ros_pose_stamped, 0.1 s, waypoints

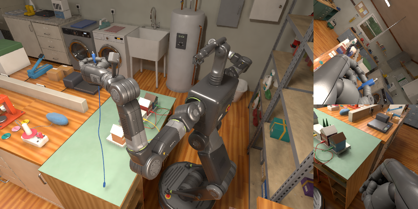R 327 -474 1134, -21 36 -91, 87 50 0, 0, tips 21 44 80, 18 48 125, 6 44 74, -10 40 66, -23 39 60. L 284 493 1562, 74 -67 5, -67 -74 3, 0, tips 19 -35 106, 19 -55 108, 7 -45 62, -10 -43 56, -22 -42 51. Base. Camera -291 849 1865, 48 -61 -63, -78 -63 2
right_pose: {position: {x: 0.3270, y: -0.4737, z: 1.1339}, orientation: {x: -0.489, y: -0.847, z: -0.105, w: 0.183}}
right_gripper: {position: 0.0000}
right_thumb: {thumb_x: 0.0213, thumb_y: 0.0444, thumb_z: 0.0801}
right_index: {index_x: 0.0176, index_y: 0.0479, index_z: 0.1246}
right_middle: {middle_x: 0.0060, middle_y: 0.0437, middle_z: 0.0742}
right_ring: {ring_x: -0.0102, ring_y: 0.0405, ring_z: 0.0659}
right_little: {little_x: -0.0226, little_y: 0.0391, little_z: 0.0601}
left_pose: {position: {x: 0.2840, y: 0.4932, z: 1.5617}, orientation: {x: 0.647, y: -0.239, z: 0.672, w: 0.269}}
left_gripper: {position: 0.0000}
left_thumb: {thumb_x: 0.0187, thumb_y: -0.0354, thumb_z: 0.1060}
left_index: {index_x: 0.0186, index_y: -0.0554, index_z: 0.1082}
left_middle: {middle_x: 0.0066, middle_y: -0.0448, middle_z: 0.0624}
left_ring: {ring_x: -0.0101, ring_y: -0.0427, ring_z: 0.0557}
left_little: {little_x: -0.0218, little_y: -0.0415, little_z: 0.0510}
base: {forward: 0.0000, left: 0.0000, turn_left: 0.000}

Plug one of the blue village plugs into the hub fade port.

right_pose: {position: {x: 0.3281, y: -0.4739, z: 1.1335}, orientation: {x: -0.489, y: -0.847, z: -0.105, w: 0.183}}
right_thumb: {thumb_x: 0.0213, thumb_y: 0.0440, thumb_z: 0.0806}
right_index: {index_x: 0.0173, index_y: 0.0482, index_z: 0.1243}
right_middle: {middle_x: 0.0060, middle_y: 0.0437, middle_z: 0.0749}
right_ring: {ring_x: -0.0104, ring_y: 0.0398, ring_z: 0.0665}
right_little: {little_x: -0.0223, little_y: 0.0389, little_z: 0.0604}
left_pose: {position: {x: 0.3059, y: 0.4109, z: 1.5144}, orientation: {x: 0.669, y: -0.319, z: 0.599, w: 0.304}}
left_thumb: {thumb_x: 0.0207, thumb_y: -0.0514, thumb_z: 0.0970}
left_index: {index_x: 0.0226, index_y: -0.0394, index_z: 0.0981}
left_middle: {middle_x: 0.0066, middle_y: -0.0449, middle_z: 0.0629}
left_ring: {ring_x: -0.0106, ring_y: -0.0423, ring_z: 0.0560}
left_little: {little_x: -0.0214, little_y: -0.0414, little_z: 0.0513}
base: {forward: 0.0002, left: 0.0006, turn_left: 0.001}
